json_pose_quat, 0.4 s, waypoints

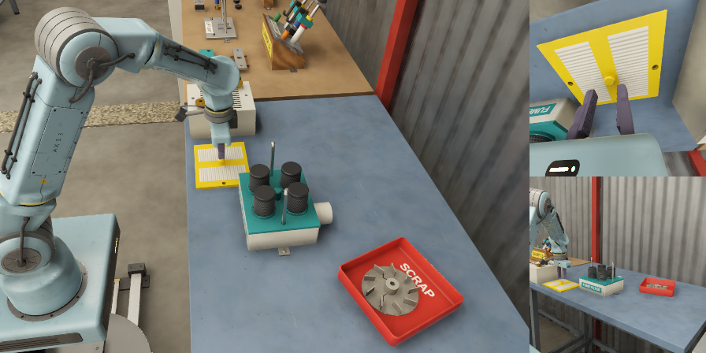R 471 246 56, -1 0 -100, 0 100 0, 30. Base. Camera 437 -581 715, 13 72 -68, 99 -15 3
{"arm": {"position": [0.471, 0.246, 0.056], "rotation": [0.004, 0.002, -1.000, -0.001], "gripper": 0.030}, "base": [0.000, 0.000, 0.000]}

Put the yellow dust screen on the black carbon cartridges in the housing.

{"arm": {"position": [0.470, 0.243, 0.024]}}
